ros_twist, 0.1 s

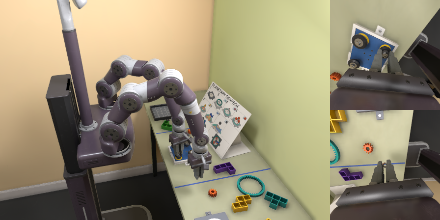R 409 -279 121, 0 0 -100, -99 -12 0, 12. L 385 -29 58, 0 1 -100, -96 -27 0, 20. Base. Camera 67 -1142 1040, 18 83 -52, 97 -23 -2

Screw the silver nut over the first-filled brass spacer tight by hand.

right_twist: {linear: {x: 0.000, y: 0.000, z: 0.000}, angular: {x: 0.00, y: 0.00, z: 0.00}}
right_gripper: {position: 0.000}
left_twist: {linear: {x: -0.001, y: 0.002, z: 0.004}, angular: {x: 0.00, y: 0.02, z: 0.05}}
left_gripper: {position: 0.020}
cmd_vel: {linear: {x: 0.000, y: 0.000}, angular: {z: 0.00}}
